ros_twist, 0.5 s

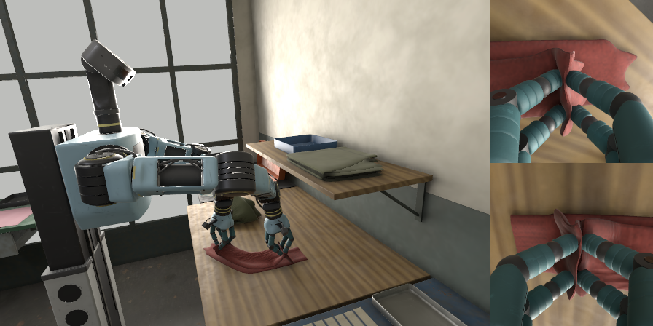R 538 -62 54, 18 -1 -98, -98 0 -18, 1, tips 19 -1 129, 19 15 129, -19 12 129, -19 -5 127. L 343 61 54, -10 15 -98, -53 83 18, 0, tips 18 2 131, 19 -13 132, -19 -11 132, -19 5 132. Base. Camera 231 -821 589, 24 94 -25, 96 -27 -8

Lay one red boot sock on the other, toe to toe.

right_twist: {linear: {x: -0.010, y: 0.011, z: -0.046}, angular: {x: -0.02, y: 0.25, z: 0.00}}
right_gripper: {position: 0.000}
right_thumb: {thumb_x: 0.000, thumb_y: 0.000, thumb_z: 0.000}
right_index: {index_x: 0.000, index_y: 0.000, index_z: 0.000}
right_middle: {middle_x: 0.000, middle_y: 0.000, middle_z: 0.000}
right_ring: {ring_x: 0.000, ring_y: 0.000, ring_z: 0.000}
left_twist: {linear: {x: 0.007, y: 0.005, z: -0.046}, angular: {x: -0.21, y: -0.14, z: 0.00}}
left_gripper: {position: 0.000}
left_thumb: {thumb_x: 0.000, thumb_y: 0.000, thumb_z: 0.000}
left_index: {index_x: 0.000, index_y: 0.000, index_z: 0.000}
left_middle: {middle_x: 0.000, middle_y: 0.000, middle_z: 0.000}
left_ring: {ring_x: 0.000, ring_y: 0.000, ring_z: 0.000}
cmd_vel: {linear: {x: 0.000, y: 0.000}, angular: {z: 0.000}}
